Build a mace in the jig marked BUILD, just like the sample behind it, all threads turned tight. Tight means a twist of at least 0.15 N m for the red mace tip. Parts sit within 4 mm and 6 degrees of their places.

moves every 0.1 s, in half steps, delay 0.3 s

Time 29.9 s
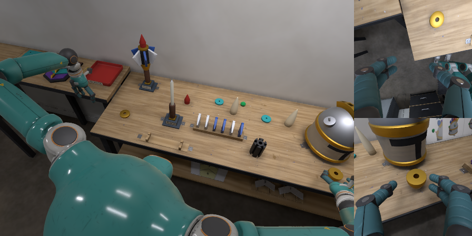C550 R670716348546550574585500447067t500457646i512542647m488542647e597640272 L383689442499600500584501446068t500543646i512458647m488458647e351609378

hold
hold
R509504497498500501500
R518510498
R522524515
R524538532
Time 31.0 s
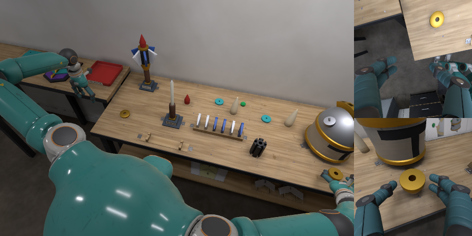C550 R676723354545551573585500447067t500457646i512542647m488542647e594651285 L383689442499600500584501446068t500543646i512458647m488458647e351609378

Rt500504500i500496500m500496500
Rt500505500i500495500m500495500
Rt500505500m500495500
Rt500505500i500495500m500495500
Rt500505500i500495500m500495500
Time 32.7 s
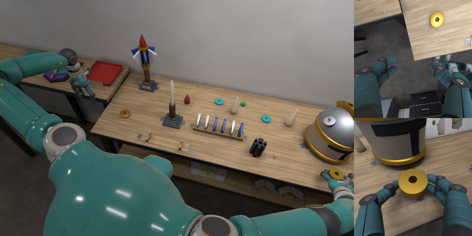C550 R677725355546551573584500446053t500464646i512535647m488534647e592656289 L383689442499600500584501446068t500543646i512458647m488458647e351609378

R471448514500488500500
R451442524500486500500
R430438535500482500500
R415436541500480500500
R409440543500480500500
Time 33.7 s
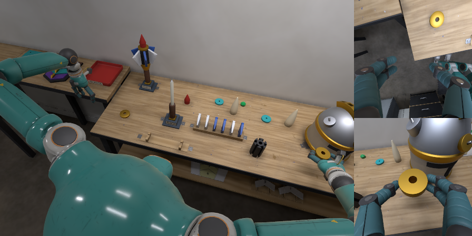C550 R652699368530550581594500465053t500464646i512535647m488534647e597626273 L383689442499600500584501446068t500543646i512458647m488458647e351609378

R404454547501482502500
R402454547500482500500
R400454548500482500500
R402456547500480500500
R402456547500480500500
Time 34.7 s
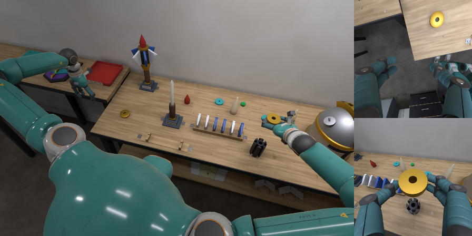C550 R597673395500551586600500500053t500464646i512535647m488534647e594612277 L383689442499600500584501446068t500543646i512458647m488458647e351609378

R400462548500480500500
R403460549500482500500e468458560
R401462550500482500500e459454565
R398466549500480500500e436434576
R400468548500482500500e407408584
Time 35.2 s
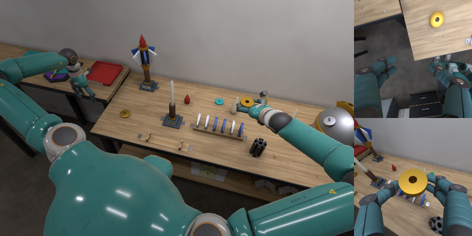C550 R570661408485550585598500518053t500464646i512535647m488534647e589603291 L383689442499600500584501446068t500543646i512458647m488458647e351609378

R403460549500482500500e386408580
R403464549500482500500e396438571
R401468550500482500500e411466561
R401468550500482500500e424484554
R401472550500480500500e428496553
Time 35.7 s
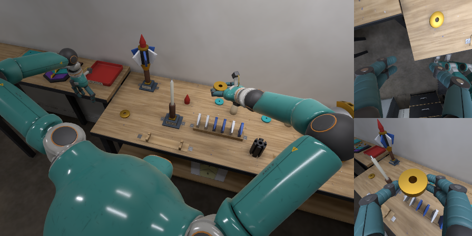C550 R542651422470550581594500535053t500464646i512535647m488534647e568583312 L383689442499600501584501446068t500543646i512458647m488458647e351609378

R399468550501480502500e430502548
R397472551501480502500e426510549
R397482551500480500500e431522550
R405486550500482500500e437532550
R416494544501482502500e445538543
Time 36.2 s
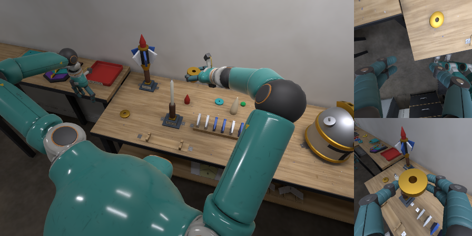C550 R514642436455550574586500552053t500464646i512535647m488534647e546578327 L383689442499600501584501446068t500543646i512458647m488458647e351609378

R435504532501484502500e466542537
R459516521501488502500
R481524511503492501500
R493532505
R500522500
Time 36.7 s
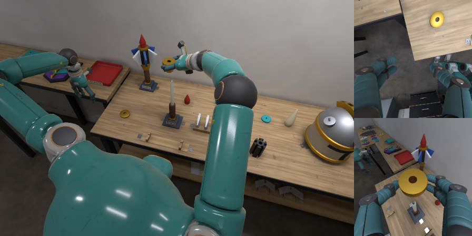C550 R489639448443550565575500566053t500464646i512535647m488534647e530587340 L383689442499600500584501446068t500543646i512458647m488458647e351609378

R499510498
hold
R500502500
hold
hold
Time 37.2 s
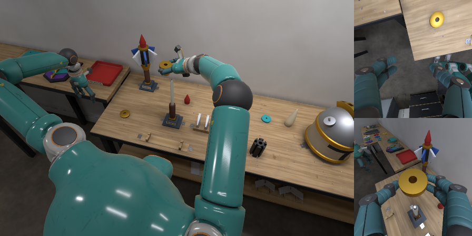C550 R486645449440549563573500569053t500464646i512535647m488534647e530592343 L383689442499600500584501446068t500543646i512458647m488458647e351609378

hold
R514502486497500499500
R527504474496500499500
R532506472
R527510474497500499500
R516522484
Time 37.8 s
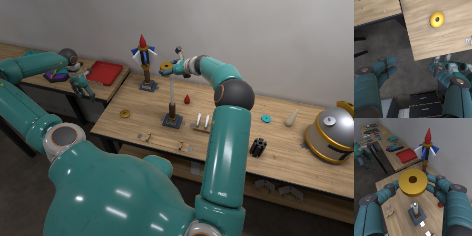C550 R488646447441551563573500569053t500464646i512535647m488534647e531592342 L383689442499600500584501446068t500543646i512458647m488458647e351609378

R504532494
R499542498498498501500
R500546500
R500560500
R499576498
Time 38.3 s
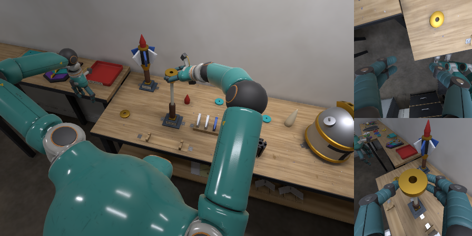C550 R493652443441552562573501569053t500464646i512535647m488534647e537590340 L383689442499600500584501446068t500543646i512458647m488458647e351609378

R497590499
R497596499
R497592499i500498500
R500578500503500501500
R500558500
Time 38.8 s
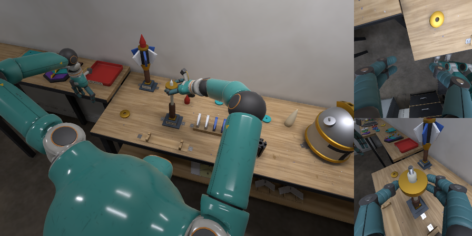C550 R493672443440552561572502569053t500464646i512535647m488534647e541603344 L383689442499600500584501446068t500543646i512458647m488458647e351609378

R499544498i500499500
R497522499
Rt500499500i500501500m500501500
Rt500498500i500502500m500502500
Rt500496500i500504500m500504500
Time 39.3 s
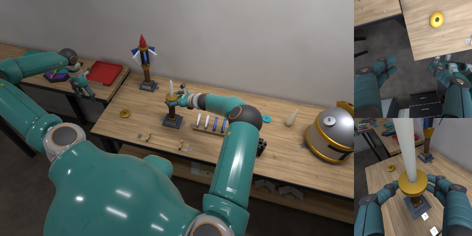C550 R493689443440551561572501569053t500464646i512535647m488534647e545619347 L383689442499600501584501446068t500543646i512458647m488458647e351609378

Rt500495500i500505500m500505500
hold
Rt500498500i500502500m500503500
hold
hold
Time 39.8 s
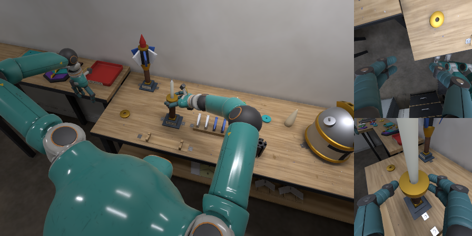C550 R493690443440551562572501569062t500460646i512539647m488538647e545620347 L383689442499600500584501446068t500543646i512458647m488458647e351609378

R513490489t500498500i500502500m500502500
R526480476
R538468463
R545462454497502499500
R556462448494514496500
R564470448490528491500
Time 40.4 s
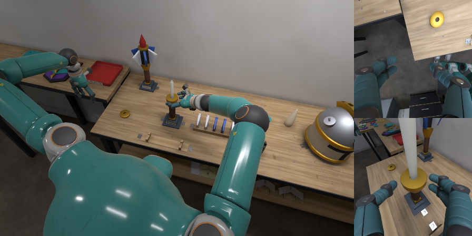C550 R496687439440551562572501569067t500457646i512542647m488541647e549617345 L383689442499600500584501446068t500543646i512458647m488458647e351609378

R579480447483544487500
R590488449476556487500e538450446
R599496450473562488500e517448458
R600502454471564489500e494444472
R602506458468566492500e478444485
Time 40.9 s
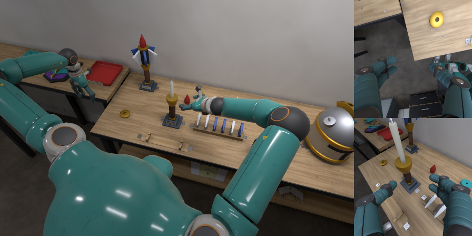C550 R515679425462562569588502547067t500457646i512542647m488542647e564604331 L383689442499600500584501446068t500543646i512458647m488458647e351609378

R604512459466570495500e473456495
R603514462468570499500e482474498
R606518463468570505500e494496502
R606520465467570509500
R604522465470570513500
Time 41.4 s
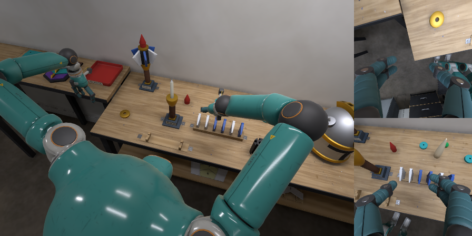C550 R543681412507581558599502486067t500457646i512542647m488542647e564590324 L383689442499600501584501446068t500543646i512458647m488458647e351609378

R604530465472572518500
R603530468476574521500
R601536468479572524500
R598544470481570526500
R586550472485564524500
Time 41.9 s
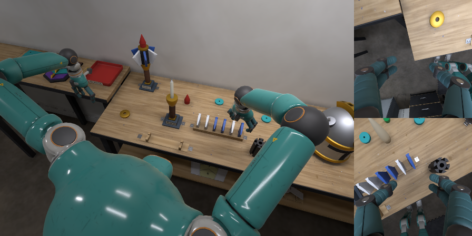C550 R573688401521595522568502427068t500457646i512542647m488542647e567595324 L383689442499600500584501446068t500543646i512458647m488458647e351609378

R569550478491554522500
R544546487497538516500
R521536495499522509500
R508520499499512503500
R502510499
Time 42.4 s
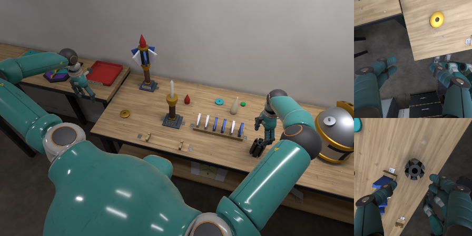C550 R595700393502600500515500401068t500457646i512542647m488542647e574615326 L383689442499600500584501446068t500543646i512458647m488458647e351609378

R500504500500500500500
hold
hold
hold
hold
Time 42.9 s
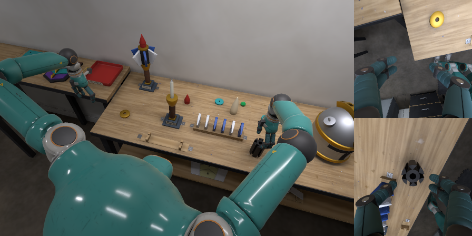C550 R597704392500600500508500400068t500457646i512542647m488542647e575621327 L383689442499600501584501446068t500543646i512458647m488458647e351609378

R504512501502502499500
R509526501
R507540502
R503546503
R501542502
R500532500
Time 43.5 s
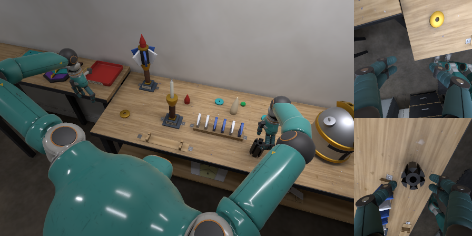C550 R598708393500600500507500400068t500457646i512542647m488542647e575623327 L383689442499600500584501446068t500543646i512458647m488458647e351609378

R500516500
hold
hold
Rt500505500i500495500m500495500
hold
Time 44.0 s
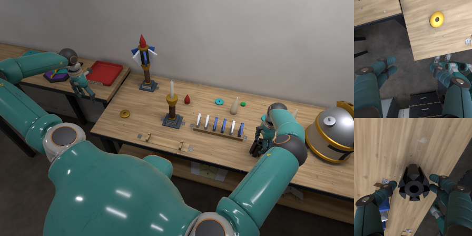C550 R598717393500600500507500400068t500457646i512542647m488542647e574630329 L383689442499600501584501446068t500543646i512458647m488458647e351609378

Rt500505500m500495500
Rt500505500i500495500m500495500
Rt500505500i500495500m500495500
Rt500505500i500495500m500495500
Rt500500499i500494500m500500499
Rt500501499i500499499m500499499
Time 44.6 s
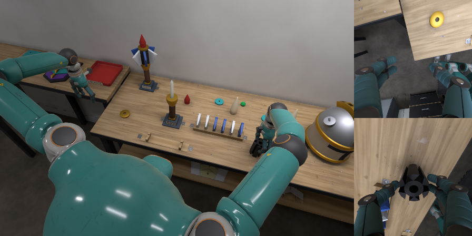C550 R598716393500600500507500400057t500463646i512537647m488536647e574630329 L383689442499600500584501446068t500543646i512458647m488458647e351609378

hold
Rt500502500m500499500
hold
hold
R500484500
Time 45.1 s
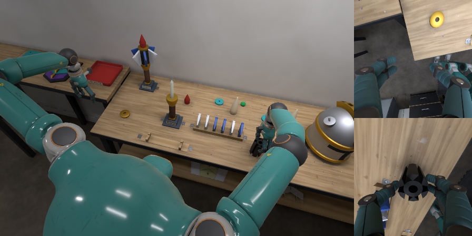C550 R598716393500600500507500400053t500464645i512534646m488535646e574630329 L383689442499600500584501446068t500543646i512458647m488458647e351609378

R500468500
R500450500
R500442500e501456496
R502426499
R500414500
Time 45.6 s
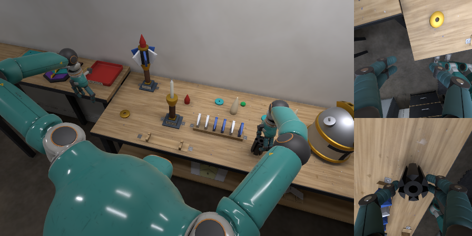C550 R599712393500600501507501400053t500464645i512534646m488535646e574627328 L383689442499600501584501446068t500543646i512458647m488458647e351609378

R501404502
R503404501
R502416499
R500430500
R501448502
